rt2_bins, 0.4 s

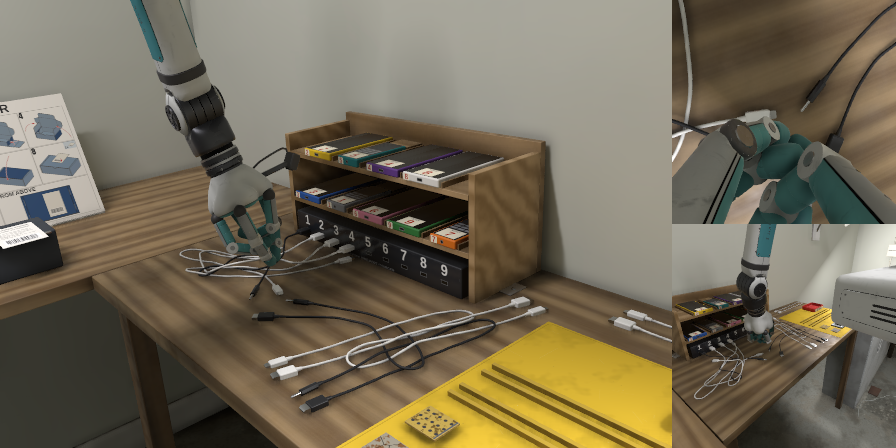R 523 107 68, 25 -27 -93, -89 -45 -11, 1, tips 0 -7 146, -21 8 89, 5 7 146, 10 2 116, 10 -8 114. Base. Camera 159 -779 459, 45 82 -34, 86 -50 -7

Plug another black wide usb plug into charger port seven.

0 126 135 129 132 132 74 252 128 128 128 128 128 128 128 128 128 128 128 128 128 128 128 128 128 128
